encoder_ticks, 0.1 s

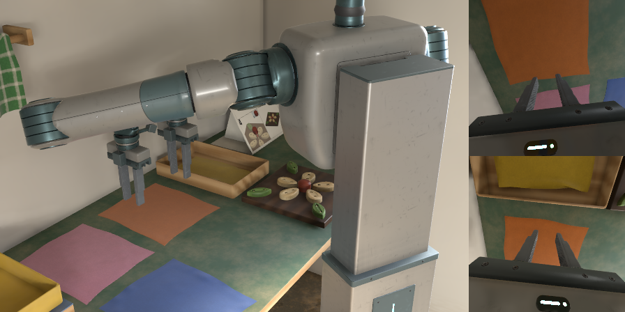R joints 76 -19 -99 57 81 -79 -40, 557 246 93, 0 0 -100, -89 -46 0, 44. L joints 63 72 -86 117 -108 74 -15, 463 423 93, 0 0 -100, -88 -47 0, 44. Torso joints 812. Base. Camera -957 734 890, 83 -37 -43, -42 -91 -2
2909,1835,919,2698,2966,1151,1596,44,2763,2865,1068,3380,816,2894,1880,44,812,0,0,2048

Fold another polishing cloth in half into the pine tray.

2869,1824,902,2656,2944,1178,1576,38,2724,2845,1054,3345,782,2850,1873,37,812,0,0,2048
